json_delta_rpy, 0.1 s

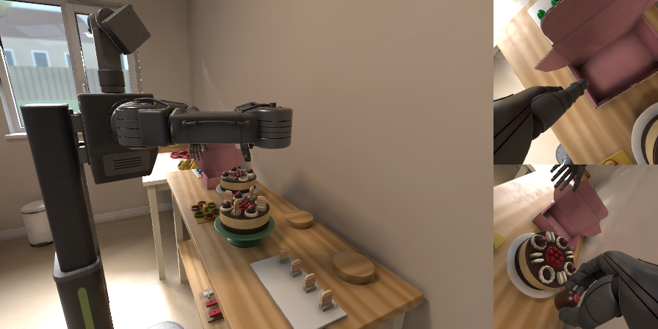R 500 -36 250, 19 -9 -98, 39 92 -1, 20, tips 12 21 105, 21 54 106, 5 53 105, -9 35 49, -18 34 44. L 454 306 210, -6 -70 -71, -7 -70 71, 11, tips 58 -74 73, 25 -94 100, 5 -101 106, -16 -95 100, -35 -81 87. Base. Camera -48 -823 486, 55 79 -27, 82 -57 0

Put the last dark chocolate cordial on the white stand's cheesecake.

{"right": {"position": {"x": 6.0, "y": 17.9, "z": -9.0}, "grip": 0.06}, "left": {"grip": 0.13}}
